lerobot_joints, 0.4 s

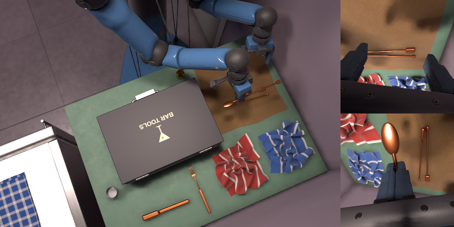R joints -49 25 101 -12 -107 -49, 466 160 180, 36 10 -93, -93 -2 -36, 5. L joints 30 -18 141 15 -108 -39, 337 298 119, 34 -10 -94, 28 96 0, 94. Torso joints 657. Base. Camera 674 -210 1339, -21 8 -97, 37 93 0
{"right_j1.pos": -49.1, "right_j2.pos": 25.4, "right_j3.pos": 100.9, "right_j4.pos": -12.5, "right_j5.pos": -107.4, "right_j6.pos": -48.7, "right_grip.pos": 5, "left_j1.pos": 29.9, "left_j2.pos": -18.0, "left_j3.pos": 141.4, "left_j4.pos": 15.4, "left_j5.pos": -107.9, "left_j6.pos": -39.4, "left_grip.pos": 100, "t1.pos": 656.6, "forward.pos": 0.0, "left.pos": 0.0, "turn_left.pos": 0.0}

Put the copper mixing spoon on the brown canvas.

{"right_j1.pos": -50.8, "right_j2.pos": 23.9, "right_j3.pos": 92.2, "right_j4.pos": -8.7, "right_j5.pos": -103.0, "right_j6.pos": -43.9, "right_grip.pos": 0, "left_j1.pos": 30.0, "left_j2.pos": -18.0, "left_j3.pos": 141.4, "left_j4.pos": 15.5, "left_j5.pos": -107.9, "left_j6.pos": -39.5, "left_grip.pos": 100, "t1.pos": 656.6, "forward.pos": 0.2, "left.pos": 0.2, "turn_left.pos": 0.0}
